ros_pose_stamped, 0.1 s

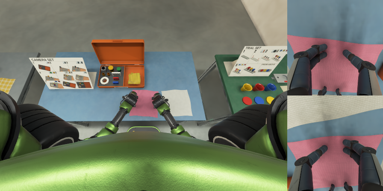R 376 -110 17, -2 0 -100, -100 7 2, 39, tips 0 -28 146, 12 27 147, -12 28 147. L 389 86 18, -2 0 -100, 100 -7 -2, 39, tips 0 28 146, 12 -28 147, -12 -28 147. Base. Head 0 69. Camera 86 0 953, 36 0 -93, 0 -100 0
right_pose: {position: {x: 0.3761, y: -0.1104, z: 0.0174}, orientation: {x: 0.684, y: -0.730, z: -0.009, w: 0.007}}
right_gripper: {position: 0.0386}
right_thumb: {thumb_x: 0.0000, thumb_y: -0.0282, thumb_z: 0.1455}
right_index: {index_x: 0.0115, index_y: 0.0275, index_z: 0.1467}
right_middle: {middle_x: -0.0115, middle_y: 0.0275, middle_z: 0.1468}
left_pose: {position: {x: 0.3892, y: 0.0861, z: 0.0178}, orientation: {x: -0.732, y: -0.681, z: 0.008, w: 0.009}}
left_gripper: {position: 0.0394}
left_thumb: {thumb_x: 0.0000, thumb_y: 0.0284, thumb_z: 0.1455}
left_index: {index_x: 0.0115, index_y: -0.0281, index_z: 0.1467}
left_middle: {middle_x: -0.0115, middle_y: -0.0281, middle_z: 0.1467}
base: {forward: 0.0000, left: 0.0000, turn_left: 0.000}
head: {pan: 0.000, tilt: 1.199}

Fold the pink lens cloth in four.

right_pose: {position: {x: 0.3752, y: -0.1105, z: 0.0141}, orientation: {x: 0.684, y: -0.730, z: -0.011, w: 0.009}}
right_gripper: {position: 0.0385}
right_thumb: {thumb_x: 0.0000, thumb_y: -0.0277, thumb_z: 0.1453}
right_index: {index_x: 0.0115, index_y: 0.0268, index_z: 0.1466}
right_middle: {middle_x: -0.0115, middle_y: 0.0268, middle_z: 0.1467}
left_pose: {position: {x: 0.3886, y: 0.0864, z: 0.0155}, orientation: {x: -0.732, y: -0.681, z: 0.009, w: 0.010}}
left_thumb: {thumb_x: 0.0000, thumb_y: 0.0288, thumb_z: 0.1457}
left_index: {index_x: 0.0115, index_y: -0.0269, index_z: 0.1467}
left_middle: {middle_x: -0.0115, middle_y: -0.0270, middle_z: 0.1467}
base: {forward: 0.0000, left: -0.0001, turn_left: 0.000}
head: {pan: 0.000, tilt: 1.197}
